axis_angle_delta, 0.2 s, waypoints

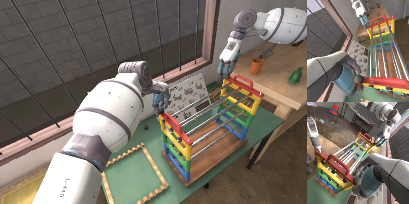R 663 -209 415, 2 -8 -100, -15 99 -9, 34, tips 21 30 153, 34 85 155, 10 85 154. L 662 214 417, -6 9 -99, -53 84 10, 34, tips 21 -31 153, 34 -85 155, 9 -85 155. Base. Camera 211 444 918, 68 -30 -67, -51 -85 -13

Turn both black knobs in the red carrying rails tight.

right position: -0.1 0.1 0.0; rotation: -0.01 0.02 1.00 20.1; gripper: 3.4; thumb: 0.0 0.0 0.0; index: 0.0 0.0 0.0; middle: 0.0 0.0 0.0
left position: 0.0 -0.1 0.1; rotation: -0.03 -0.05 1.00 19.8; gripper: 3.4; thumb: 0.0 0.0 0.0; index: 0.0 0.1 0.0; middle: 0.0 0.0 0.0
base: 0.0 0.0 0.0
